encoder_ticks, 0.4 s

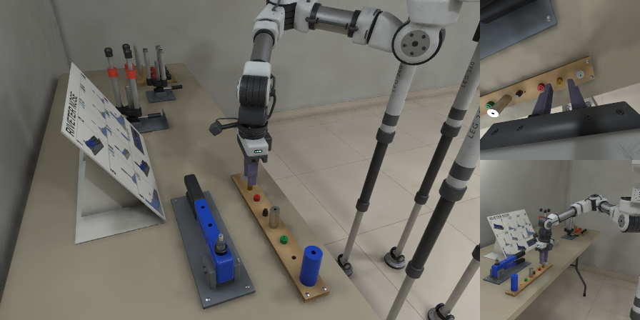R joints 45 97 -107 115 -90 72 -111, 676 75 814, 0 0 -100, 0 -100 0, 30. Torso joints 632. Base. Camera 856 709 1293, -20 -81 -55, -97 22 2
2564,3155,836,3353,1019,2866,780,30,632,0,0,2048

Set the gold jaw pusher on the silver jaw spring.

2555,3139,815,3346,997,2853,786,30,632,0,0,2048
